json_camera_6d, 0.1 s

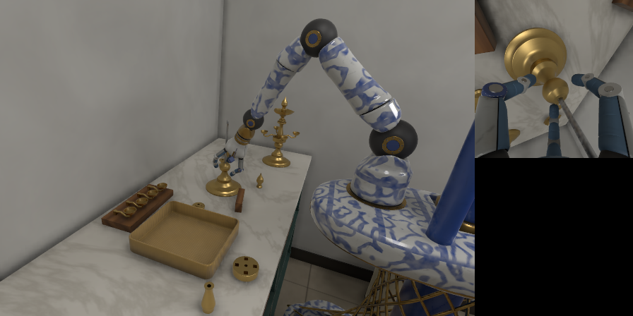R -46 33 1080, -41 67 62, -64 -70 33, 65, tips 0 -40 147, 35 20 147, -35 21 147. Base. Camera 555, 7 -92 -39
{"arm": {"position": [-0.046, 0.033, 1.080], "rotation": [-0.656, 0.258, -0.710, -0.636, -0.696, 0.335], "gripper": 0.065, "thumb": [0.000, -0.040, 0.147], "index": [0.035, 0.020, 0.147], "middle": [-0.035, 0.021, 0.147]}, "base": [0.000, 0.000, 0.000]}

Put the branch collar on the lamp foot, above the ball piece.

{"arm": {"position": [-0.046, 0.033, 1.080], "rotation": [-0.656, 0.258, -0.710, -0.636, -0.696, 0.335], "gripper": 0.065, "thumb": [0.000, -0.041, 0.147], "index": [0.035, 0.020, 0.147], "middle": [-0.035, 0.021, 0.146]}, "base": [0.000, 0.000, 0.000]}
